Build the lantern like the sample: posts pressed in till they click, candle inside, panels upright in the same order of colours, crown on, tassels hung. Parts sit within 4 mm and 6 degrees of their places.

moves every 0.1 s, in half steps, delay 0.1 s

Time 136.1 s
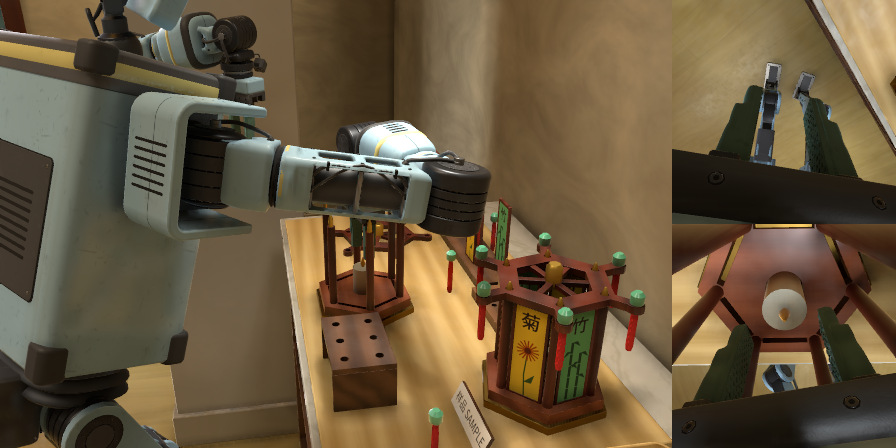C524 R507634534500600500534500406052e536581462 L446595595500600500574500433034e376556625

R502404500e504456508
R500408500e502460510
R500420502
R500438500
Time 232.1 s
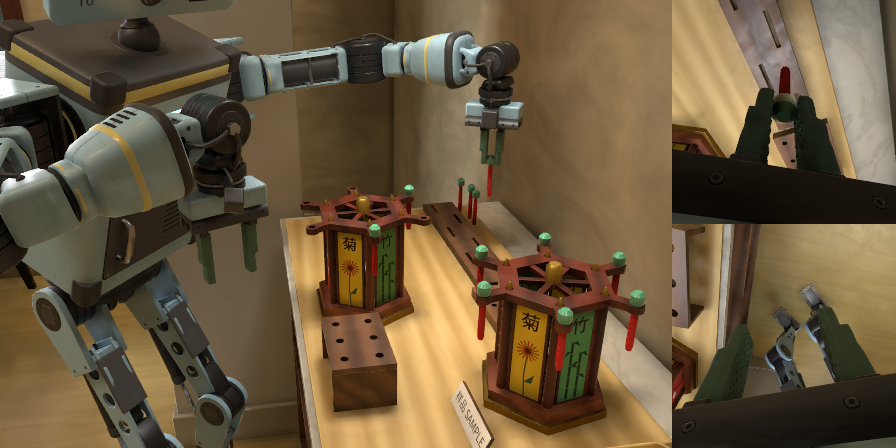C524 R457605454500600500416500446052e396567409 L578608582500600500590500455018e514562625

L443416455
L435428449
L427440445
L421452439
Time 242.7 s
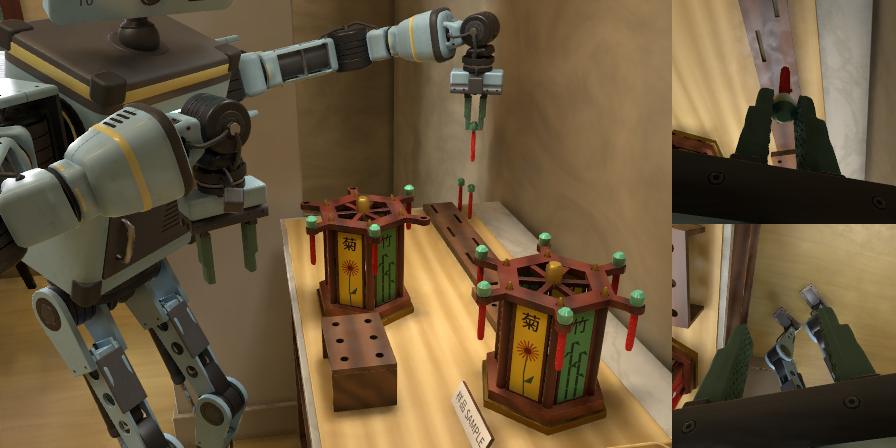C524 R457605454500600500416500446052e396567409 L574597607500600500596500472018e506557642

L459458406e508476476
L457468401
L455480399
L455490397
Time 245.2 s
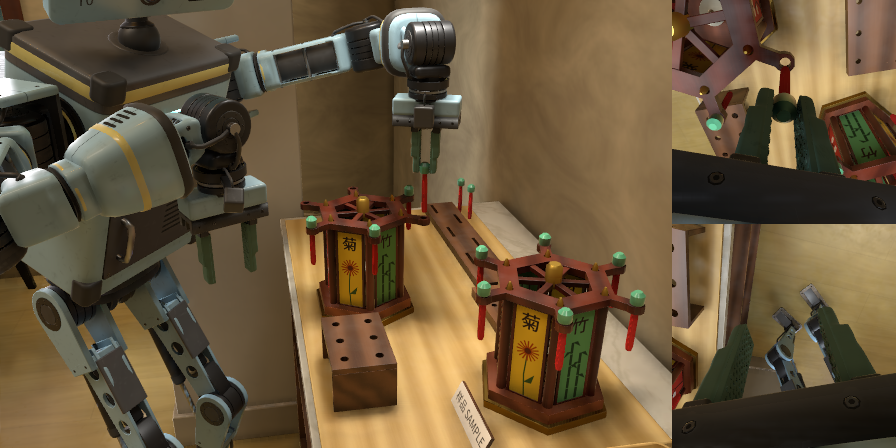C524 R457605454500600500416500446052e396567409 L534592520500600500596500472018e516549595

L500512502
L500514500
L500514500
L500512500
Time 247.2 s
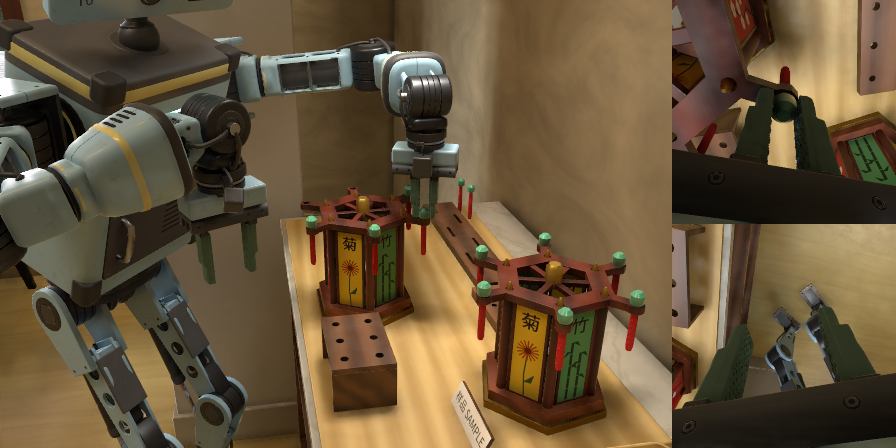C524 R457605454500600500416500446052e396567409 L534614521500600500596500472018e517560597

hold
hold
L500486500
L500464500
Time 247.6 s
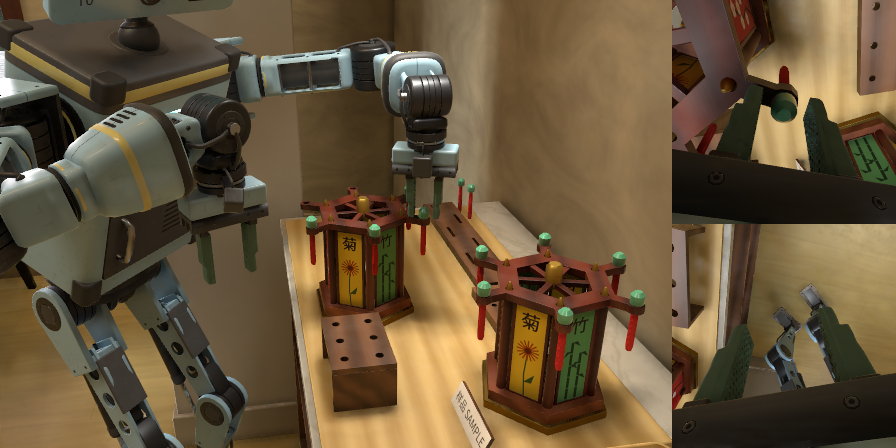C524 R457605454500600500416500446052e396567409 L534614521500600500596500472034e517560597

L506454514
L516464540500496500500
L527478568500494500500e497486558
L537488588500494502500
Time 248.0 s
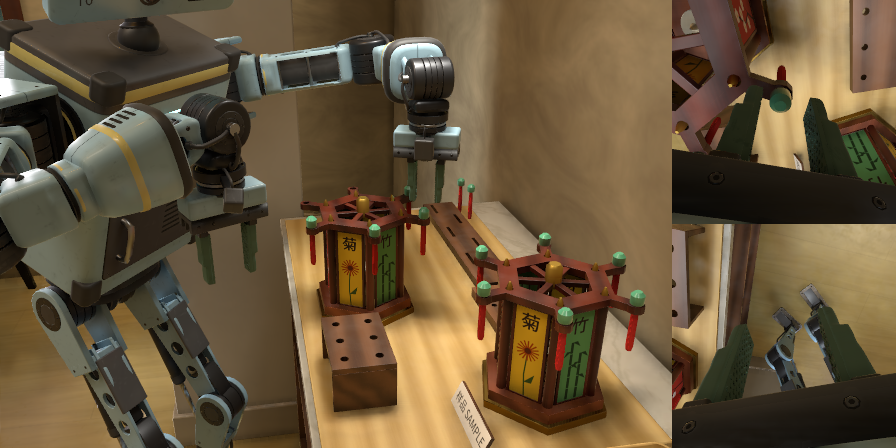C524 R457605453500600500416500446052e396567409 L536606524501600500596499473034e517556600

L541492600500492502500
L541494600500492500500
L539496600500492500500
L539498600500492500500
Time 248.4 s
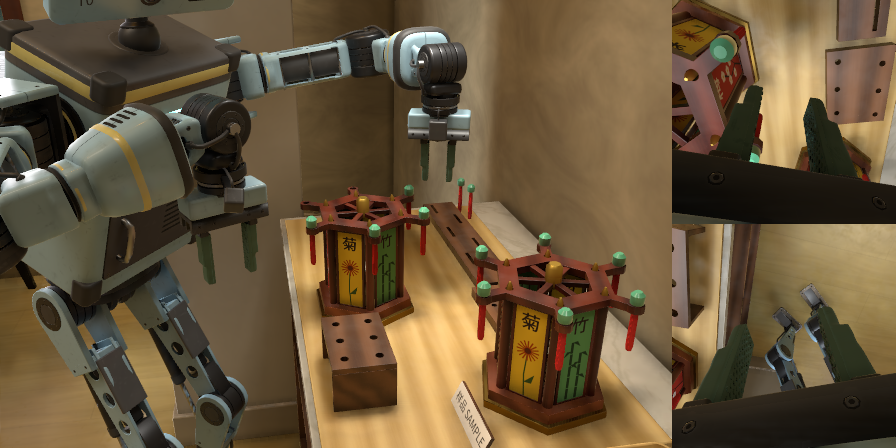C524 R457605454500600500416500446052e396567409 L544604544500600499598500478034e515556616

L541498600502492500500
L541498600502492500500e479502558
L541500600500492500504e477500556
L541500600500492500500e477500550
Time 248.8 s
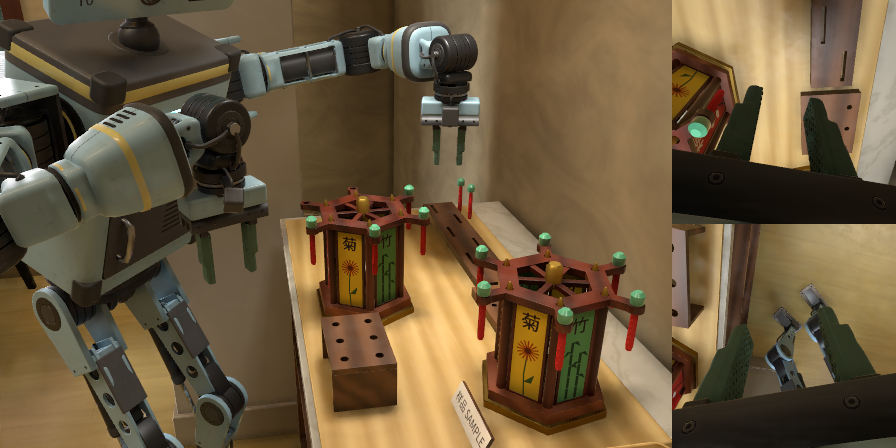C524 R457605454500600500416500446052e396567409 L554603569500600500599500485034e510557634

L541502600500492500500
L541504600500492500500
L541508600502492500500
L541510600502494498500
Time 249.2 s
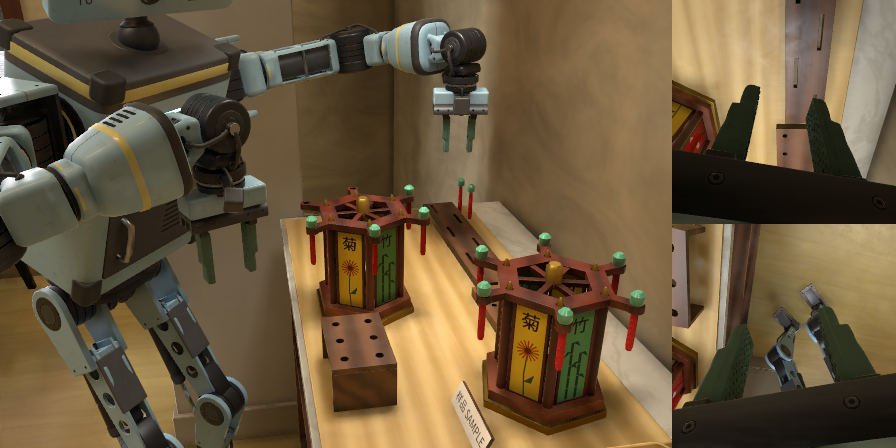C524 R457605454500600500416500446052e396567409 L562604587500600499599500490038e507558641

L541518598500494500500
L539524598500492500500
L539532596500492500500
L539540590502492498500
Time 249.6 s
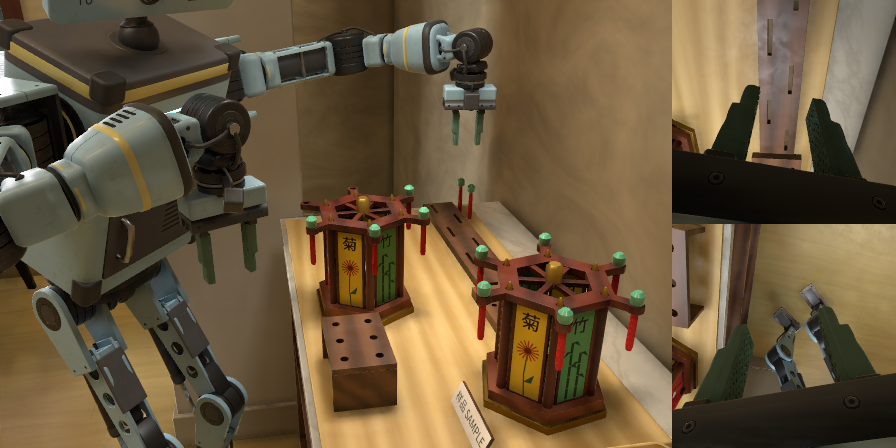C524 R457605454500600500416500446052e396567409 L571607609500600499600500495038e504561646

L535552584502492498500
L531566576500492498500
L525578564500492500500
L519588546502492500500
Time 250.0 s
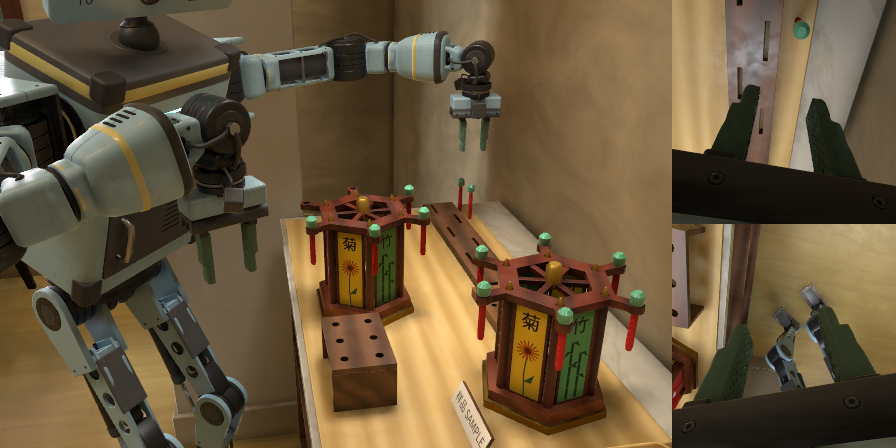C524 R457605454500600500416500446052e396567409 L579618627500600499600500501038e504565646

L512584526502494498500
L506568512500496498500
L502540504
L500516500500498500500
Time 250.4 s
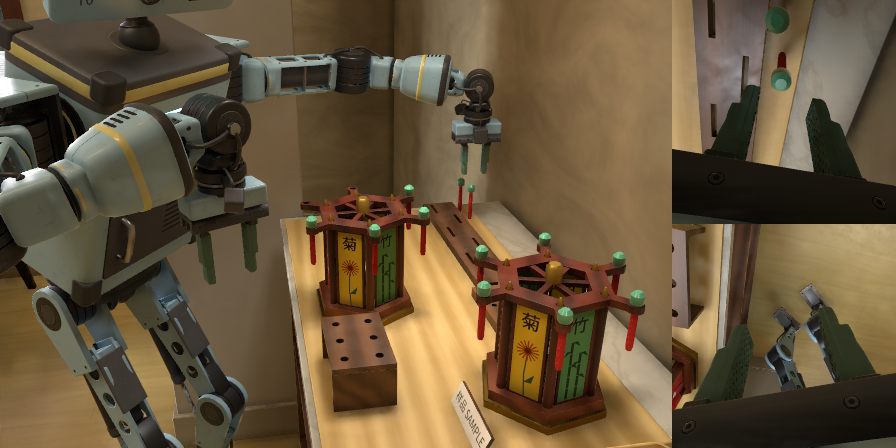C524 R457605454500600500416500446052e396567409 L582636634500600500600500505038e506571643

hold
L500500500
hold
L498518500e500498500
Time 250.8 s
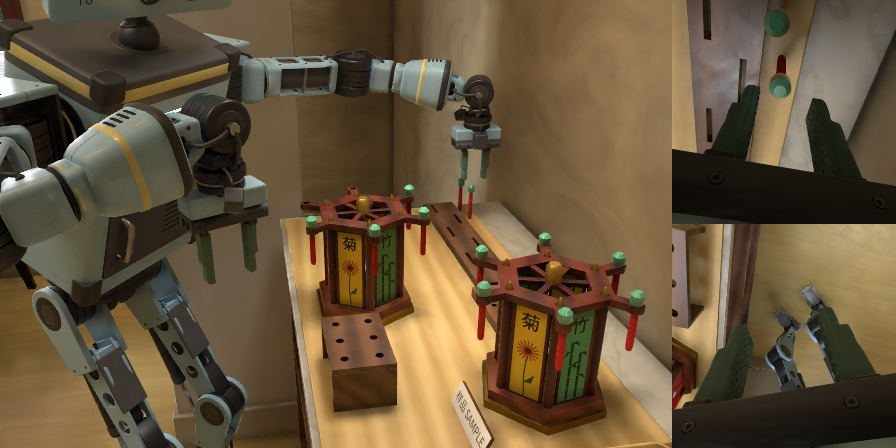C524 R457605454500600500416500446052e396566409 L582638634500600500600500506038e506572643

L494548500
L494552502500500500476
L496528502
L500506500
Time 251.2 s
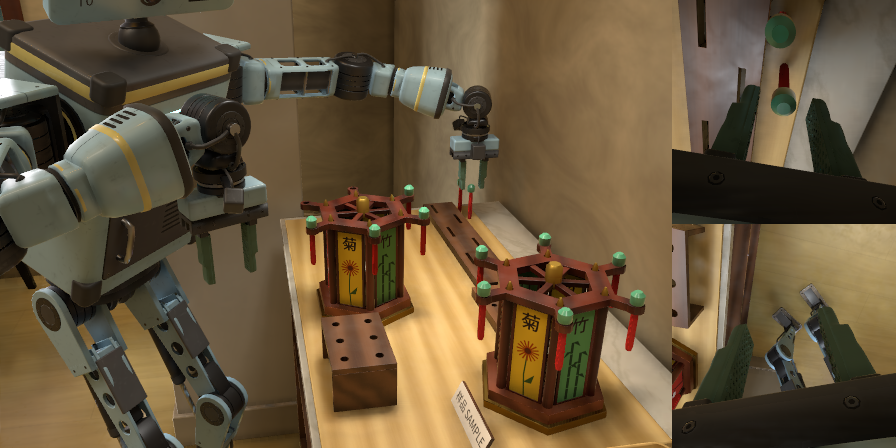C524 R457605454500600500416500446052e396567409 L581645634500600500600500506037e506574642

L500500500
hold
hold
L500482500500500500495
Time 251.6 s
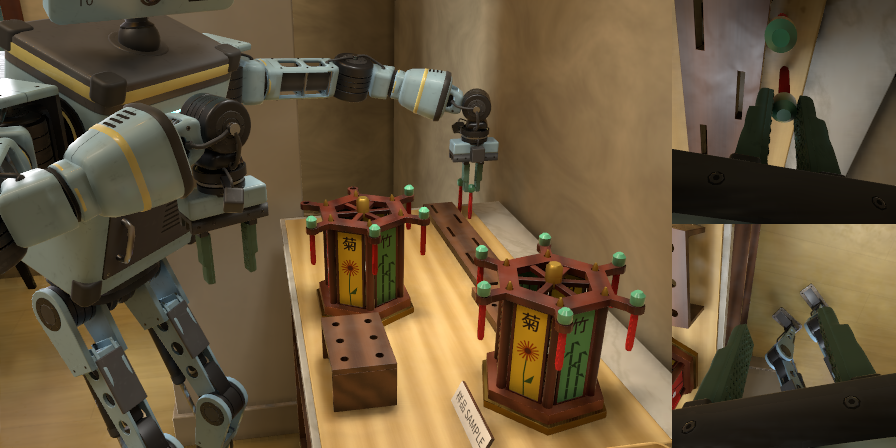C524 R457605454500600500416500446052e396567409 L581646634500600500600500506018e506574642

L500448498
L496418496
L492400492
L488394486
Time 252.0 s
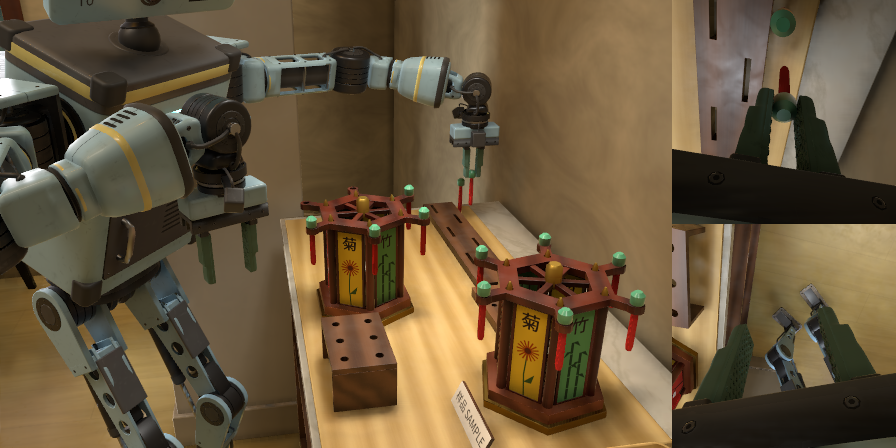C524 R457605454500600500416500446052e396567409 L581634634500600500600500506018e505570645

L482392480
L474396474
L468400466
L460408458
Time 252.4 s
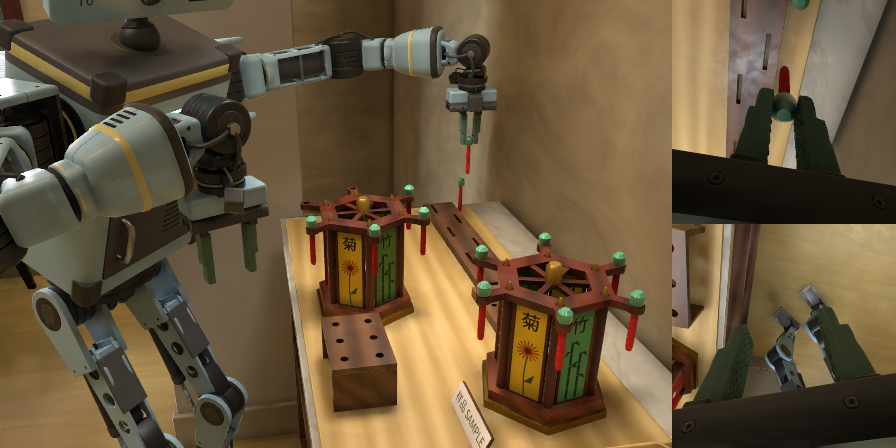C524 R457605454500600500416500446052e396567409 L576611629501600500600499506018e502563649

L453416447
L445426439e490478512
L437438433e488480512
L433450427
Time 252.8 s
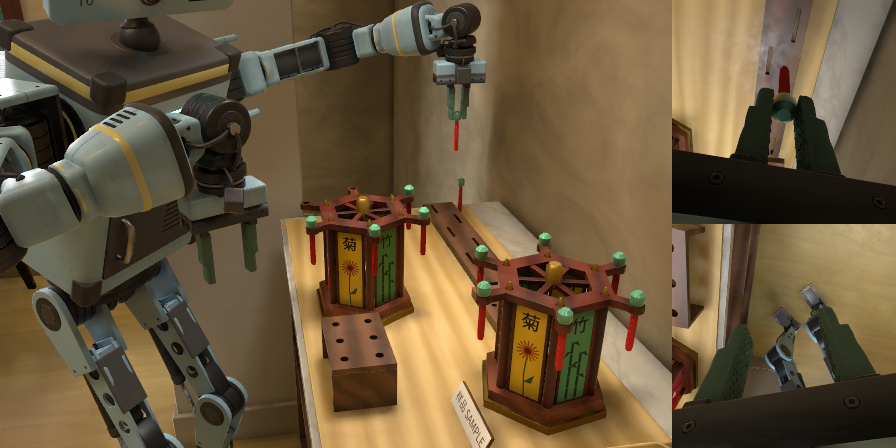C524 R457605454500600500416500446052e396567409 L565593618501600500600499506018e499558653

L429460423
L427470421
L425480417
L423488417
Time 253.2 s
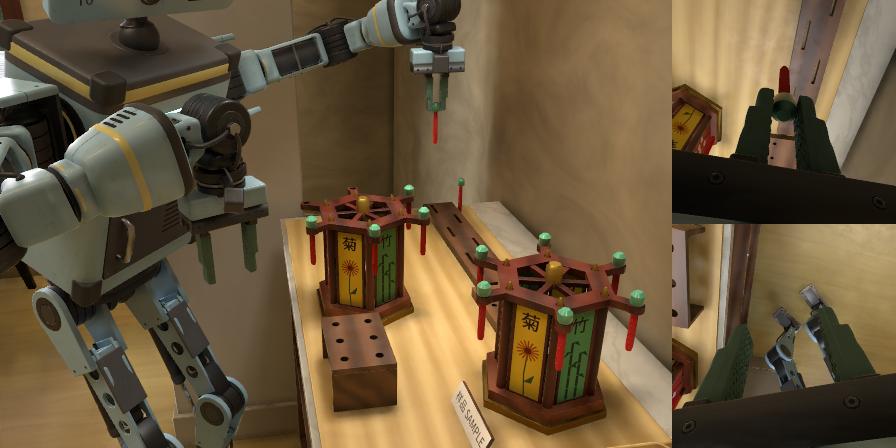C524 R457605454500600500416500446052e396567409 L550585602501600501600499506018e497556654

L423494415
L423500415e514486482
L423502417e516482476
L421500417e520484470
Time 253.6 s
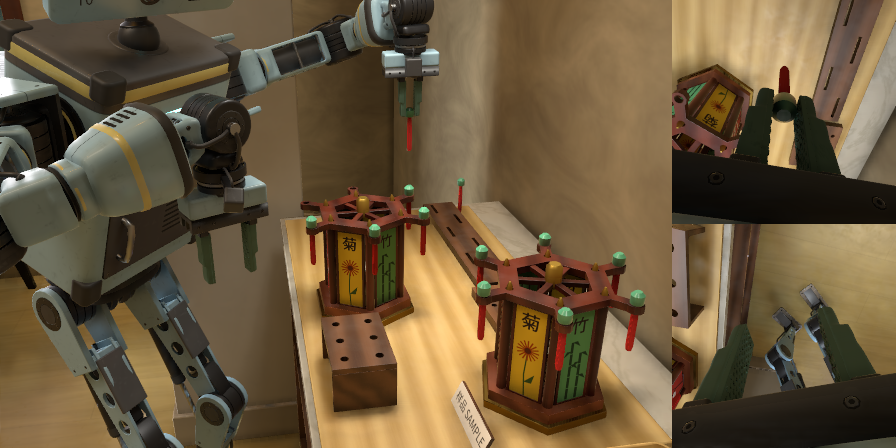C524 R457605454500600500416500446052e396567409 L533584585501600501600499506018e499554651

L421502419e524484462
L419502419e527482456
L419500421e527478450
L417500425e527476444
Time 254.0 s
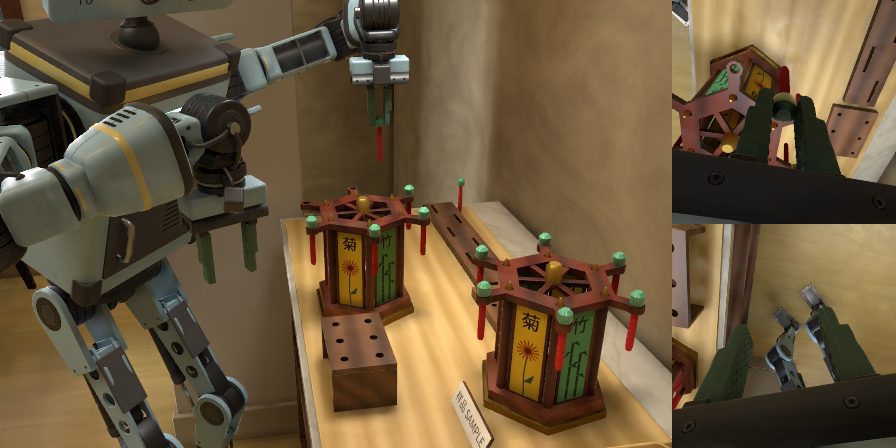C524 R457605454500600500416500446052e396566409 L516584568501600500600499506018e504550643

Re502498500 L413500427e523470440
L409502433e521470436
L407504439e519472432
L409508443e515470430
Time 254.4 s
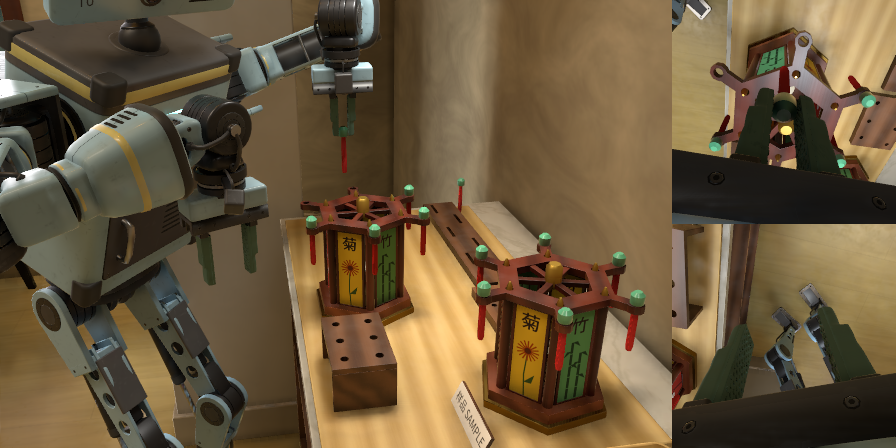C524 R457605454500600500416500446052e396566409 L497584553501600500600499506018e509545630

L415520449
L434532461
L464540480
L488536494
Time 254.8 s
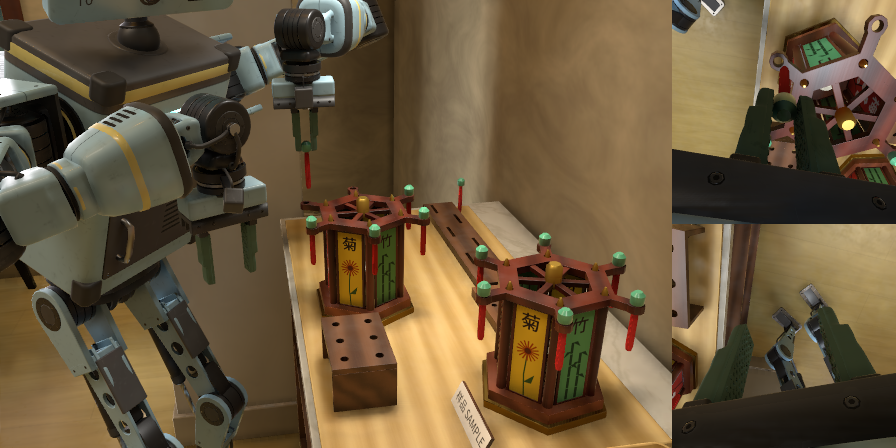C524 R457605453500600500416500446052e396566409 L480589544501600500600499506018e512540616

hold
hold
hold
hold
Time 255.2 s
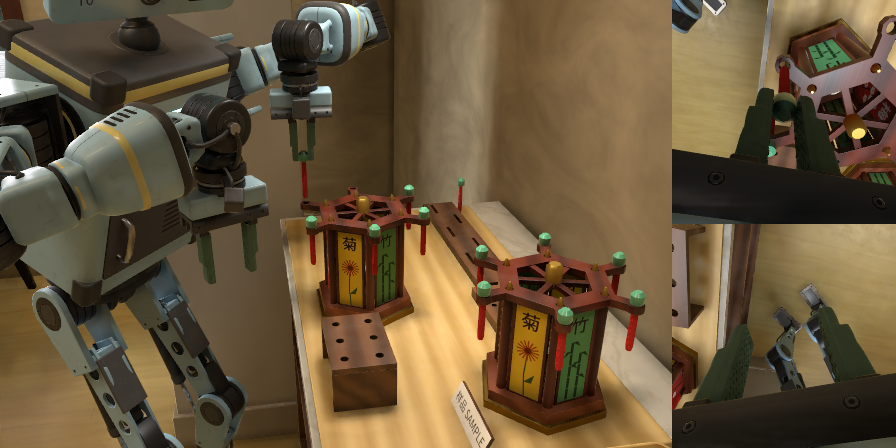C524 R457605454500600500416500446052e396566409 L480593544500600500600500506018e513542614

hold
hold
L502500498
hold
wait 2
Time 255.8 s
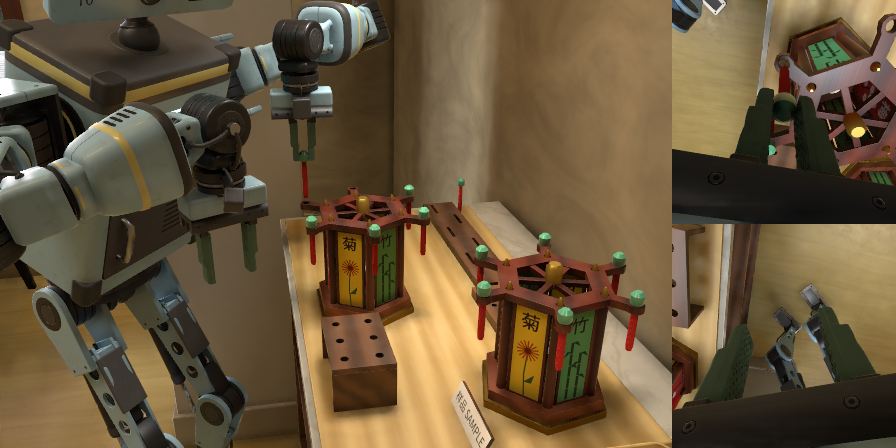C524 R457605454500600500416500446052e396566409 L480593544500600500600500506018e513542614

L500504502
L500506502
L500510502
L500512500
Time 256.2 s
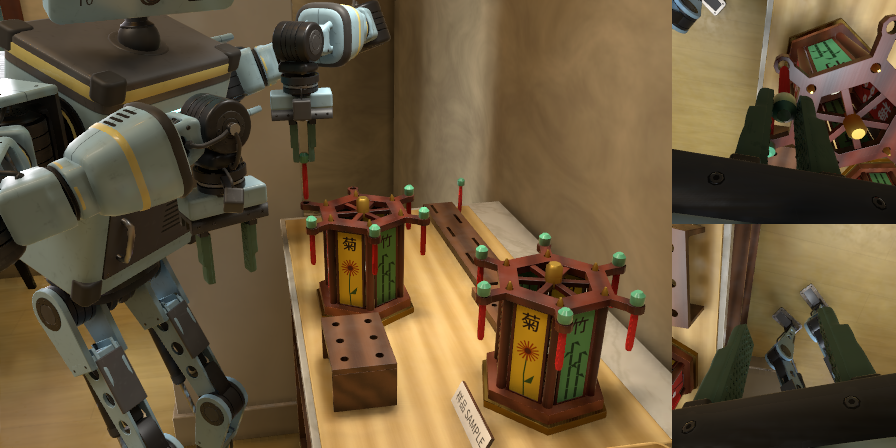C524 R457605454500600500416500446052e396566409 L480593544500600500600500506018e513542614

L500514500
L500514500
L500512500
L500510500
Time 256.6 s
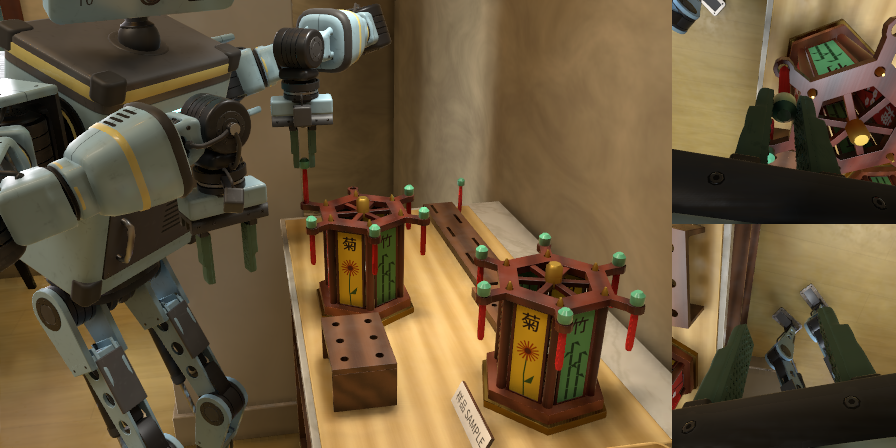C524 R457605454500600500416500446052e396566409 L480596544500600500600500506018e513544614

hold
hold
hold
L500522500
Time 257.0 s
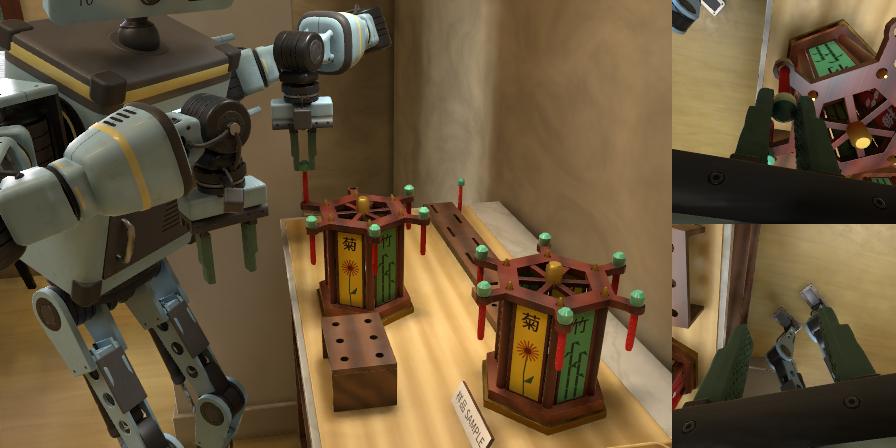C524 R457605454500600500416500446052e396566409 L480597544500600500600500506018e513544614

L500544500e504514498
L500556500
L500554500
L500552502
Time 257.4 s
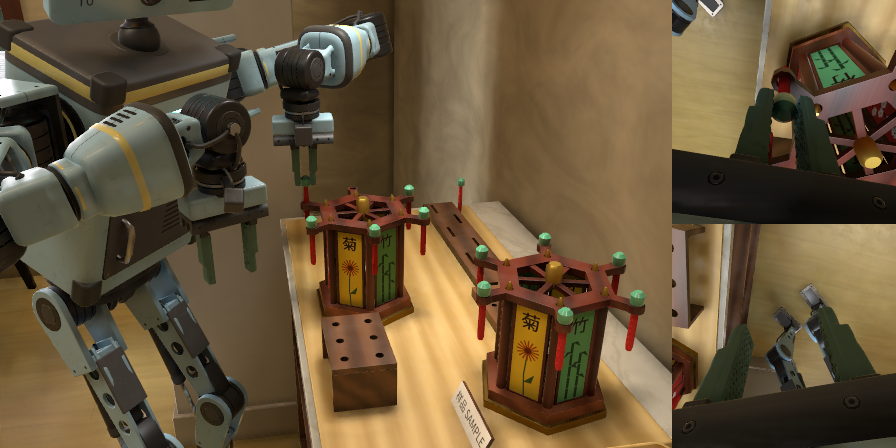C524 R457605454500600500416500446052e396566409 L480606544500600500600500506018e514547613

L500544500
L500526500
hold
L500500500
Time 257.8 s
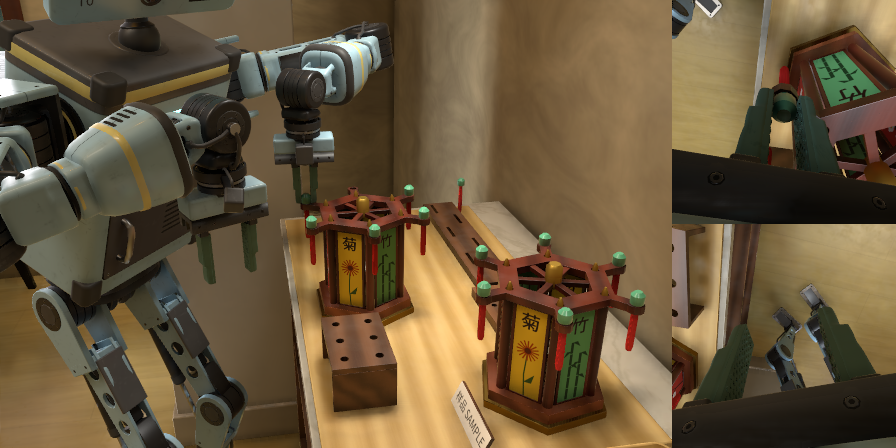C524 R457605454500600500416500446052e396566409 L480614544500600500600500506018e516553613

hold
L500500500500500500516
hold
hold
hold
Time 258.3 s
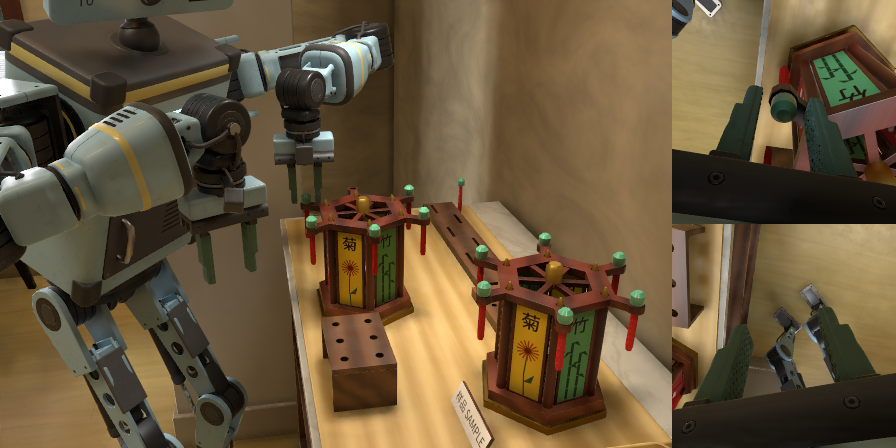C524 R457605454500600500416500446052e396566409 L480614544500600500600500506034e516553613

L500496500
L500476500
L506456502
L528458518
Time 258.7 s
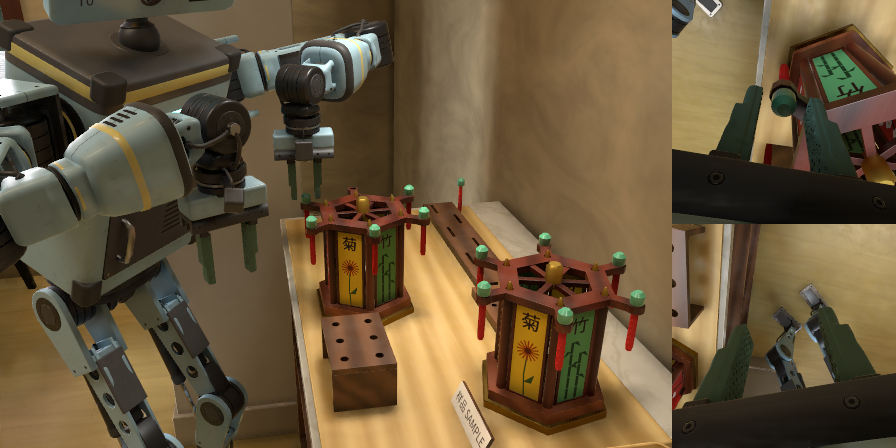C524 R457605454500600500416500446052e396566409 L480611544500600500600500506034e515552613

L554472537
L575484553e479510586
L589490561e471510588
Re500502500 L593494563
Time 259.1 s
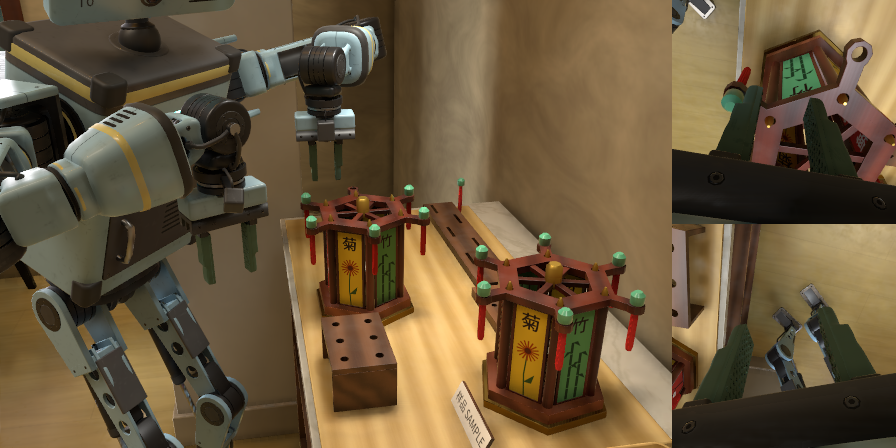C524 R457605454500600500416500446052e396566409 L493605552500600500600500506034e512551625

L595494561
L593502563
L595496563
L593500563e476510542
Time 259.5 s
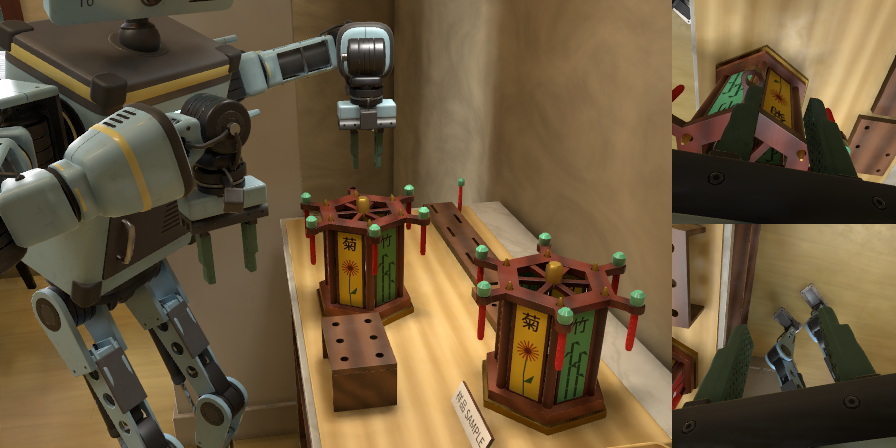C524 R457605454500600500416500446052e396567409 L514604565500600499600500506034e506555641

L593500563e480502530
L595498561
L593502563500500500504
L593502565
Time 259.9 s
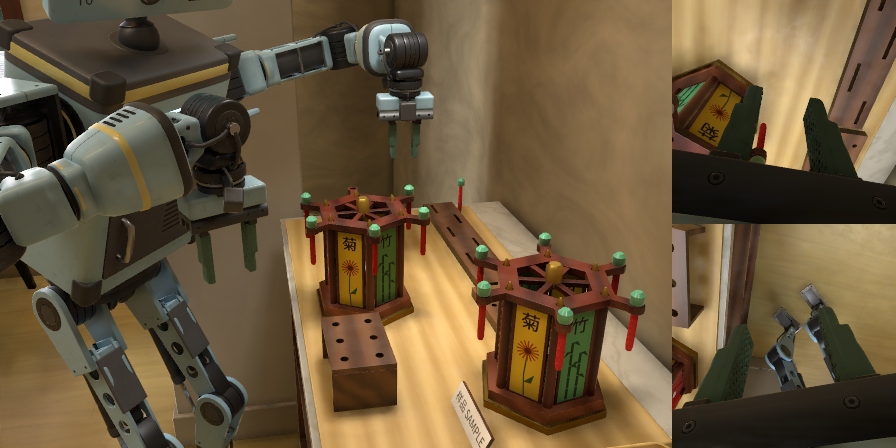C524 R457605454500600500416500446052e396566409 L534604579500600500600500506034e502557648

L591500567
L589500567
L587500569
L583500575
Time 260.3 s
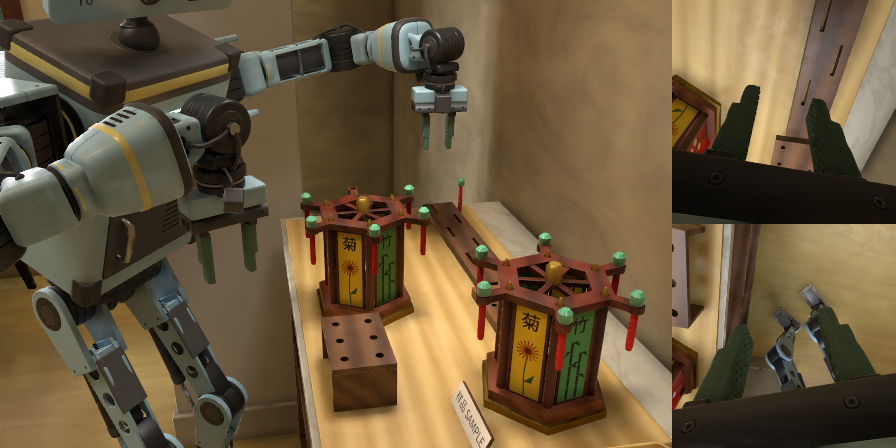C524 R457605454500600500416500446052e396566409 L553604593499600499600501506038e501559650

L579500579e504492492
L571500587
L561498593
L543504601
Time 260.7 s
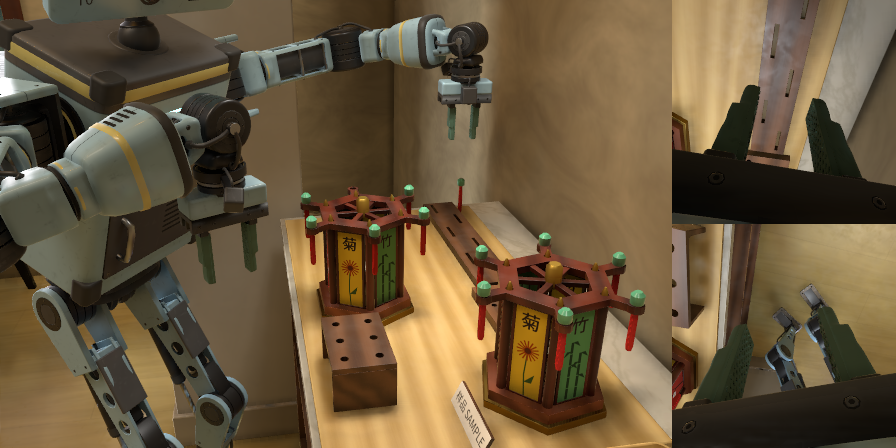C524 R457605454500600500416500446052e396566409 L570604611499600499600501506038e502558648

L529508604
L519524604
L515544596
L511570580
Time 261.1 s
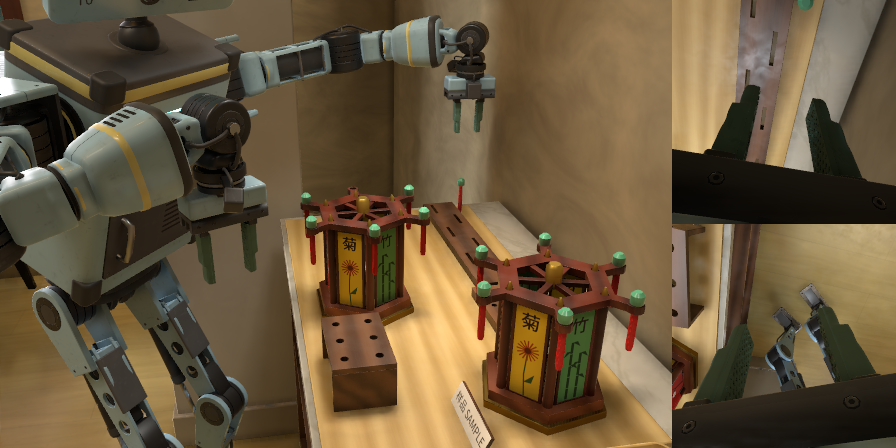C524 R457605454500600500416500446052e396566409 L576607633499600499600501506038e501560650

L509588562
L506600542502500498500
L504600526
L502582512
